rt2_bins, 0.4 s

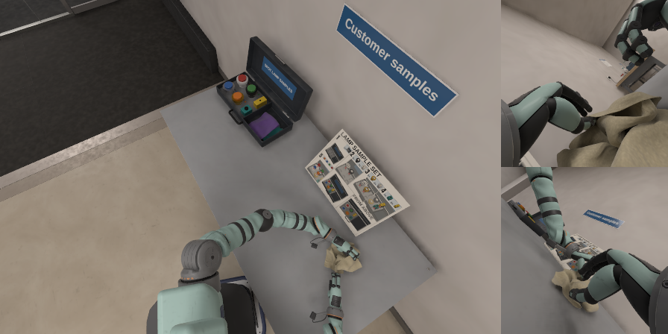R 531 98 50, 31 66 -68, 29 62 73, 30, tips 13 18 105, 18 60 105, 3 61 105. L 642 166 59, 53 -60 -60, -40 45 -80, 8, tips 13 -29 103, 18 -49 105, 4 -51 105. Base. Camera 200 131 1207, 6 43 -90, 98 -17 -2

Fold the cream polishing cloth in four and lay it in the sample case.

0 128 128 128 128 128 128 160 128 128 128 128 128 128 128 128 128 128 129 127 128 128 128 255 128 125 128 128 133 128 128 132 128 128 128 128
